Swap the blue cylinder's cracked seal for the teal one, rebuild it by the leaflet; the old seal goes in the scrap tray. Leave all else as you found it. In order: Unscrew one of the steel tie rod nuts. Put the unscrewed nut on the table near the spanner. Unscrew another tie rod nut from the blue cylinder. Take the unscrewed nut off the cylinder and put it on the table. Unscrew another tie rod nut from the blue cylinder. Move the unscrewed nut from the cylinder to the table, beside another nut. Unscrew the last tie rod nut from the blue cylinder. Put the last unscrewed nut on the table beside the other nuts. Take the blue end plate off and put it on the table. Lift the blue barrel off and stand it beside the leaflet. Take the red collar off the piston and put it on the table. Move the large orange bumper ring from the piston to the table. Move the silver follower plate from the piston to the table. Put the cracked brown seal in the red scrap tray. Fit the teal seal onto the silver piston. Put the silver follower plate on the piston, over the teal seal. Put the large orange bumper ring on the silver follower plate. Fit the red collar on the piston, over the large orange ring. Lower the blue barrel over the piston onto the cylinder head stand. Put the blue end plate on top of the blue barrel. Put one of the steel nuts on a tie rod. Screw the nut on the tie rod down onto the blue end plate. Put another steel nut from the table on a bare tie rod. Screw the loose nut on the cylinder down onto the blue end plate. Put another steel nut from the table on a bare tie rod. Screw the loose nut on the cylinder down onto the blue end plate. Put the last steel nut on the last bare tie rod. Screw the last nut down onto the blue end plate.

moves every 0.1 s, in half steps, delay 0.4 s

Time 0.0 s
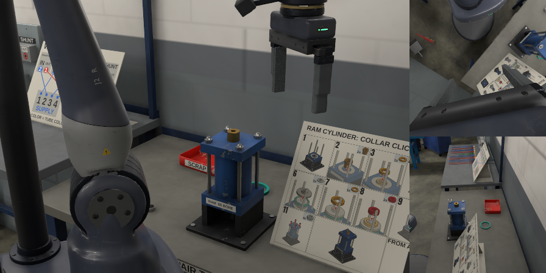C521 R536559438500600500464500593110e453498420

hold
B500503503
B500511511
R498500501 B500522523
B500534534
B500543544
B500551552
B499558560
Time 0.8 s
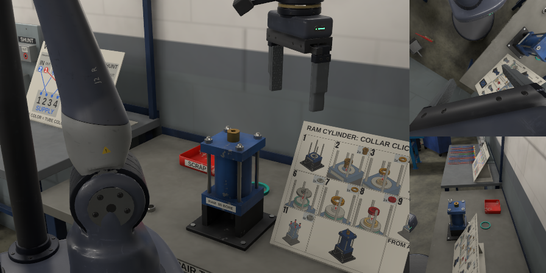C521 R535559442500600500462500592110e453498422

B498563565
B498566568
B498566568
B498566569
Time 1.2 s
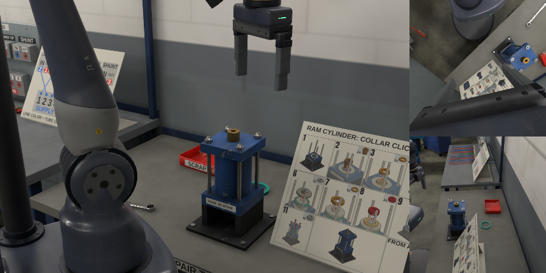C521 R523559473500600500449500586110e445498439

B498562565
B499557559
B499551552
B499543544
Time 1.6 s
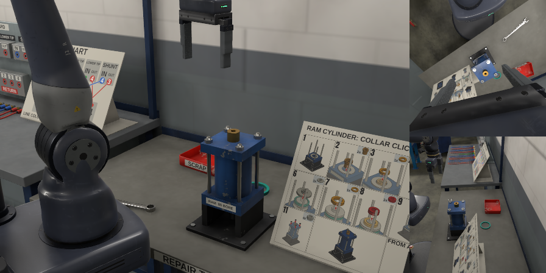C521 R497559513500600500432500574110e429498463

B500533535
B501522524
B500512512
hold
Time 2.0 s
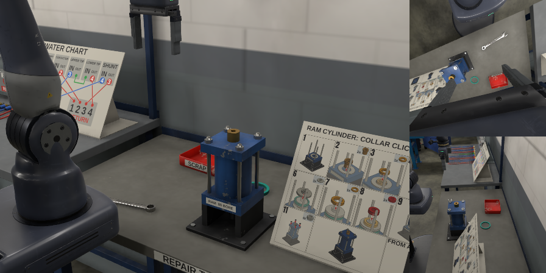C521 R470559542500600500421500561110e411498482

hold
hold
hold
hold
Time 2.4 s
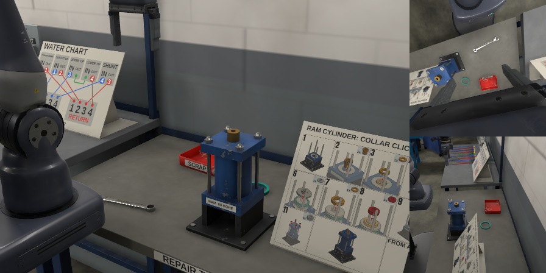C521 R460559551500600500417500556110e402498489

hold
R510506493500520500460
R517512489500542500460
R527516484500562500460
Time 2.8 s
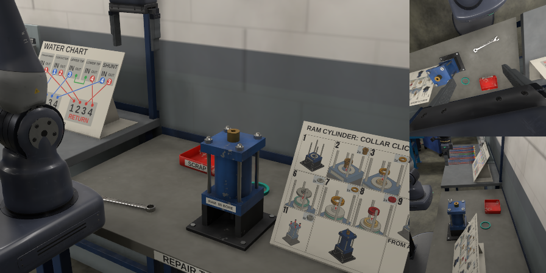C521 R460559550500600500417500556110e402498488

R533520480500576500460
R536524476500590500460
R540526473500600500460
R542528473500604500460
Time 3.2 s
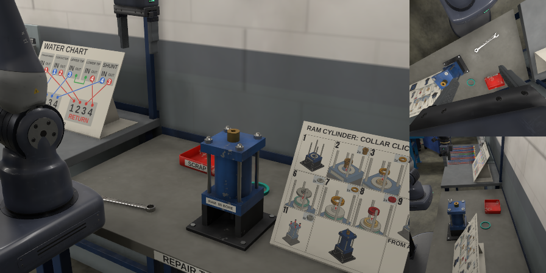C521 R462560549500600500431500572092e402498489

R542528473500602500465
R542528471500604498500
R542526473500602498500
R542526473500602500500
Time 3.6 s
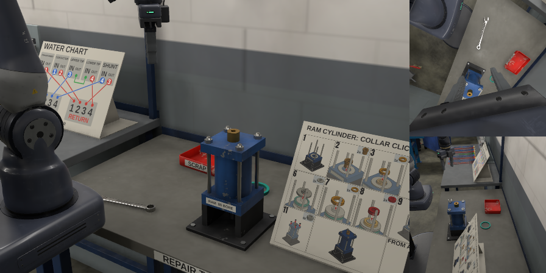C521 R470566543499600500493500600056e404498492

R542528473500602500500
R540528473500602500500
R540528473498604500500
R544532473498604498500
